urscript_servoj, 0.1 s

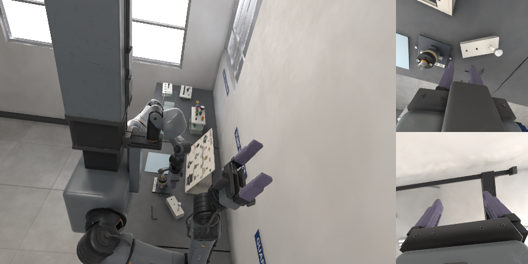R joints 63 0 1 126 -1 -32 -1, 411 -249 1029, 38 0 92, 3 100 -2, 94. L joints 49 81 -78 130 -71 -22 143, 273 366 176, 0 0 -100, 16 -99 0, 37. Torso joints 579. Base. Camera 207 -637 1398, 11 78 -62, 99 -1 17
servoj([1.1007, 0.0005, 0.0139, 2.1977, -0.0186, -0.5513, -0.0252]) # right
rq_move(0) # right
servoj([0.8618, 1.4206, -1.3634, 2.2668, -1.2400, -0.3912, 2.5037]) # left
rq_move(156) # left
set_torso([0.579])
set_base([0.000, 0.000, 0.0000])

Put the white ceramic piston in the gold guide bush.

servoj([1.1008, 0.0014, 0.0145, 2.1975, -0.0201, -0.5514, -0.0237]) # right
servoj([0.9330, 1.2267, -1.4015, 2.2166, -1.3366, -0.4272, 2.5766]) # left
